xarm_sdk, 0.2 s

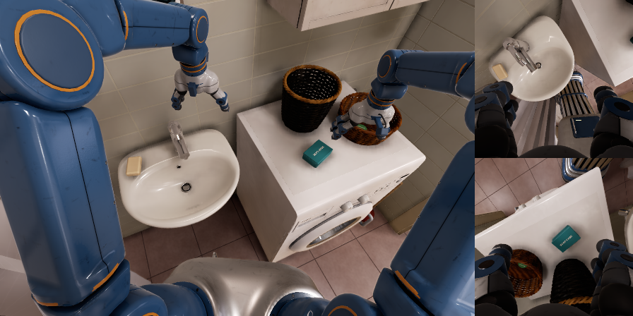R 539 -314 244, 0 0 -100, 2 100 0, 111, tips 0 -68 116, 15 66 118, -15 66 118. L 539 145 325, 10 1 -100, -7 -100 -1, 107, tips 0 66 117, 15 -64 118, -15 -64 118. Camera 52 6 776, 56 5 -82, 8 -100 0
right.set_servo_cartesian([538.6, -314.4, 243.6, -180.0, 0.0, 178.7])
right.set_gripper_position(825)
right.move_thumb(0.0, -67.9, 116.4)
right.move_index(15.3, 65.9, 117.9)
right.move_middle(-15.3, 65.9, 117.9)
left.set_servo_cartesian([538.8, 145.1, 325.0, -179.3, -5.4, -4.1])
left.set_gripper_position(795)
left.move_thumb(0.0, 66.0, 116.6)
left.move_index(15.2, -63.8, 118.0)
left.move_middle(-15.2, -63.8, 118.0)

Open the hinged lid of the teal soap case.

right.set_servo_cartesian([540.3, -309.6, 228.3, -180.2, -0.1, 175.6])
right.set_gripper_position(785)
right.move_thumb(0.0, -64.0, 116.8)
right.move_index(15.3, 62.6, 117.9)
right.move_middle(-15.3, 62.6, 117.9)
left.set_servo_cartesian([537.4, 109.8, 295.4, -177.4, -18.3, -14.0])
left.set_gripper_position(750)
left.move_thumb(0.0, 58.1, 118.0)
left.move_index(15.2, -59.9, 118.4)
left.move_middle(-15.2, -59.9, 118.4)
